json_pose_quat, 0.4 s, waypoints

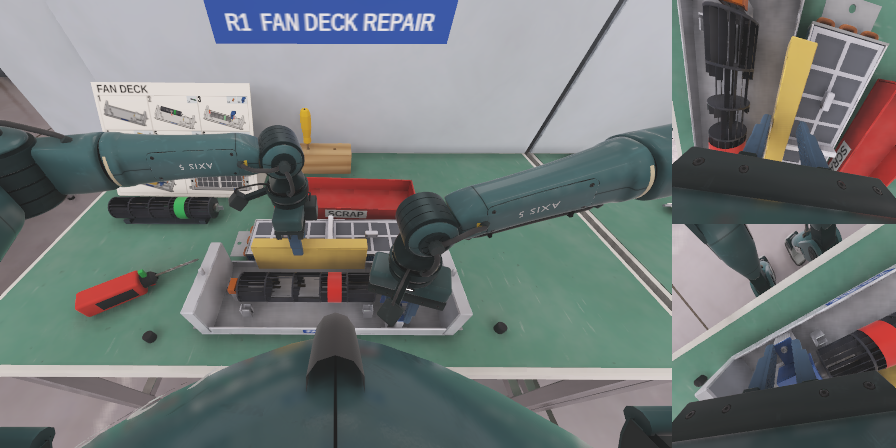R 296 -109 66, -8 -1 -100, 31 95 -3, 23. L 439 76 88, 1 -2 -100, 100 0 1, 36. Base. Head 0 47. Camera 109 0 495, 68 0 -73, 0 -100 0
{"right": {"position": [0.296, -0.109, 0.066], "rotation": [0.041, -0.156, -0.987, 0.010], "gripper": 0.023}, "left": {"position": [0.439, 0.076, 0.088], "rotation": [0.012, 0.709, 0.705, -0.003], "gripper": 0.036}, "base": [0.000, 0.000, 0.000], "head": [-0.002, 0.821]}

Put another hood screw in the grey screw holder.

{"right": {"position": [0.296, -0.109, 0.067], "gripper": 0.000}, "left": {"rotation": [0.012, 0.709, 0.706, -0.004]}, "head": [0.001, 0.820]}
